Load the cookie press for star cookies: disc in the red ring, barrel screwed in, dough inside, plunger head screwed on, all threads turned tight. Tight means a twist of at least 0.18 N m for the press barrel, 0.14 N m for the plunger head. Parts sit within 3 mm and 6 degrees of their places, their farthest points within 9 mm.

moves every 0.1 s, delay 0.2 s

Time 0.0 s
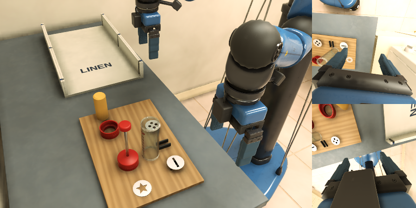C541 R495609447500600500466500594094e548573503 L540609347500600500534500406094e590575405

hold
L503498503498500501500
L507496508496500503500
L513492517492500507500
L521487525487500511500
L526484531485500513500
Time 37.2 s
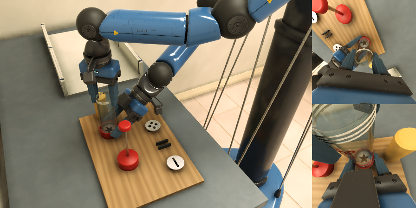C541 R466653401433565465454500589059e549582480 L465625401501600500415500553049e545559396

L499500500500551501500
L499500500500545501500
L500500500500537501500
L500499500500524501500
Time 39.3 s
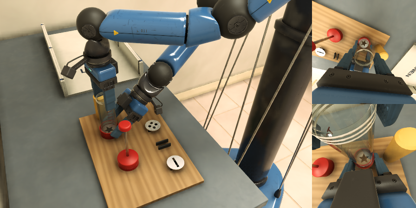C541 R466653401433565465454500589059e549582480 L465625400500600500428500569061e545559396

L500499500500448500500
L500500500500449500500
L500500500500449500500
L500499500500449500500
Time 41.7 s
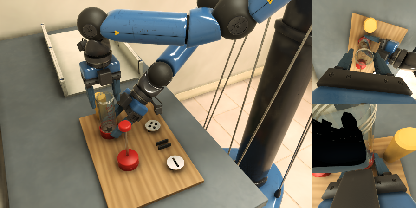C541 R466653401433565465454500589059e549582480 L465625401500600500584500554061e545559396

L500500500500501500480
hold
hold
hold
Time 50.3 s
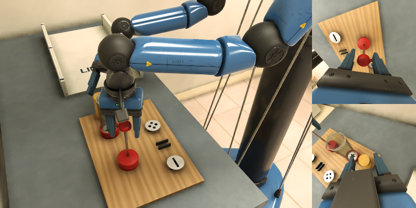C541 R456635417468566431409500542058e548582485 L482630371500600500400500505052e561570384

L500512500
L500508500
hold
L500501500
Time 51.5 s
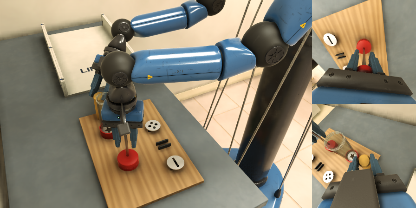C541 R456635417468566431409500542035e548582485 L482636371500600500400500505031e561570384

R500499500 L500499500
R500493500 L500495500
R500485500 L500490500
R501481500 L501484501
R501481500 L501479501
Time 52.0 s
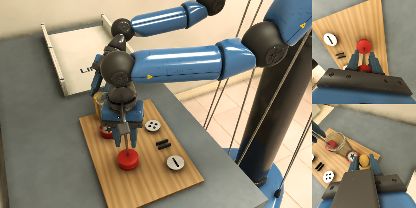C541 R456633417468566431409500542033e549582485 L482635371500600500400500505031e561570384

R501488500 L501481500
L500486500
R500499500 L500493500
hold
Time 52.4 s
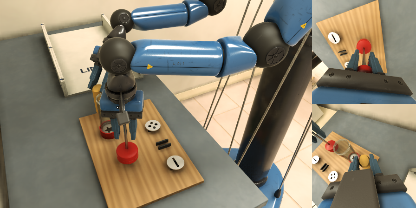C541 R456627417468566432409500542033e549582485 L483627371500600500400500505031e561570384

hold
hold
hold
hold
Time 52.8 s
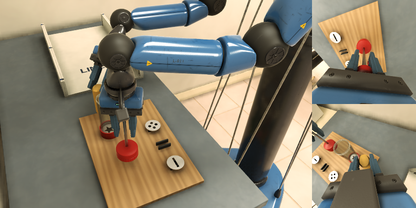C541 R456627417468566431409500542033e549582485 L482626371500600500400500505031e561570384

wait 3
R502493501500501500500 L500499500500494500500
R505484501500502500500 L499498500499486500500
R509471502500504500500 L497496498499474500500
R512460503500505500500 L495495497500464500500
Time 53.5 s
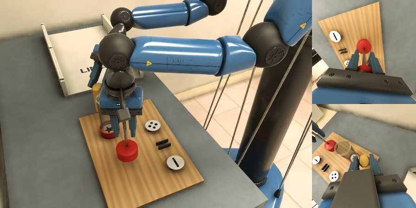C541 R458623417467566432410500544033e551582485 L482626371500600500401500489031e561570384

R514452503500506500500 L494494497500458501500
R514452500501507500500 L493493497500455501500
R512456489500508500500 L493493496500454500500
R509464478500509500500 L494494496500454500500
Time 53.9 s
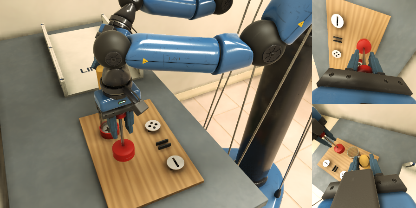C541 R463605418461566436414500552033e557582488 L479624370500600500421500438031e558569384

R504480467499509501500 L493494496500454500500
R500494461499507501500 L493495496500454500500
R499501467499505500500 L493495497500454500500
R499503479500503500500 L493494497500454500500
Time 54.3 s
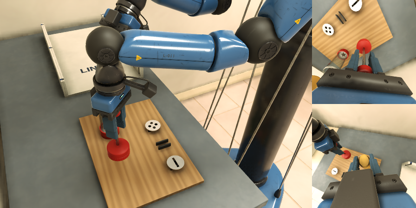C541 R465595405453566441422499562033e552582485 L476622368500600500480500402031e555566383

R499502491 L494493497500454500500
L494493497500454500500
L494493497500454501500
L494494497500454501500
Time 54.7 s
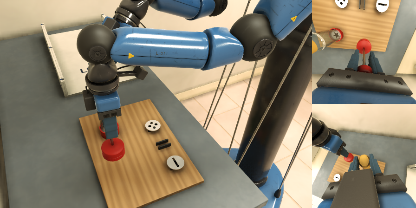C541 R464596399451566443423499564033e550582483 L473619366500600500548500412031e552564382

R501500500 L494494497500454500500
L493494497500454500500
L493494497500454500500
L493494497500454500500
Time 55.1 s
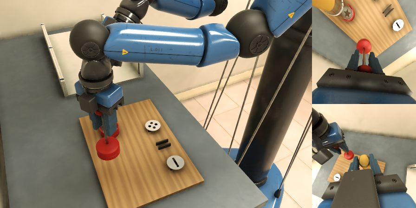C541 R464596399451566443423499564033e550582483 L470617365500600500596500472031e549562381

L494494497500456500500
L495495497500460500500
L496495498499470501500
L497497499499481501500
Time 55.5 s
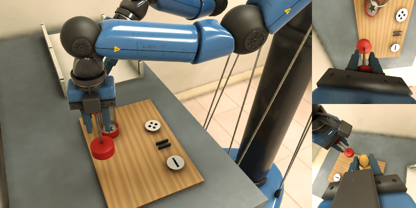C541 R464596399451566443423499564033e550582483 L467614364500600500594500534031e546559380

L499499500500491500500
hold
L501499500
hold
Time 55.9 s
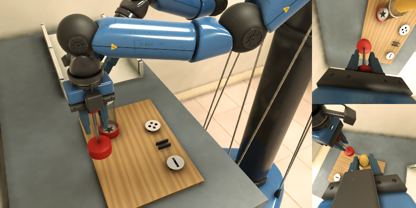C541 R464597399451566443423499564033e550582483 L467614363500600500589500545031e545558380

hold
R501503501499500500500
R501507501
R500510501
R500512500
R501517500
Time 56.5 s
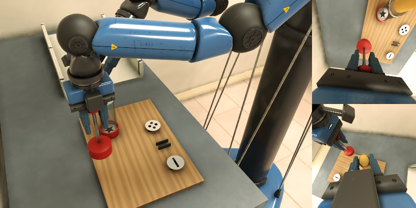C541 R464599399451565442423500564033e551582484 L467614363500600500589500545031e545558380

R501522500
R501525500
R501526501
R501522501
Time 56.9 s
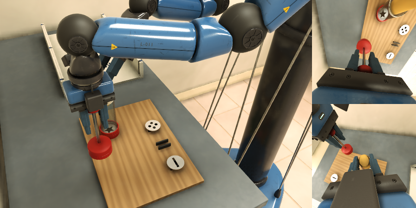C541 R464607399451565442423500564033e552582485 L467614363500600500589500545031e545558380

R500515501
R500510500
R501507500
R501503500
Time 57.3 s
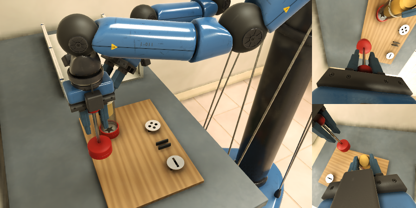C541 R464617399451565442423500564033e553582486 L467614363500600500589500545031e545558380

R500501500500500500529
hold
hold
hold
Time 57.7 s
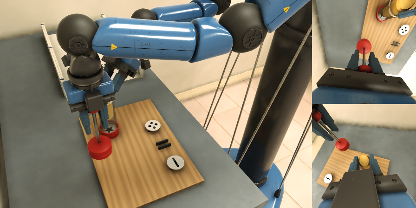C541 R464618399451565442423500564033e553582486 L467614363500600500589500545031e545558380

hold
hold
hold
hold
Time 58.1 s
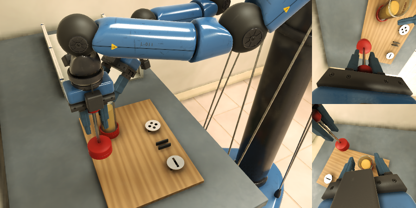C541 R464618399451565442423500564062e553582486 L467614363500600500589500545031e545558380

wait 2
R501506501499500501508 L500493503500499500500
R501514501497500502500 L500485506500498500500
R500525500495500503500 L500472512500497500500
R500534500494500505500 L499463518500495500500
R501538501493500506500 L499461527500494500500
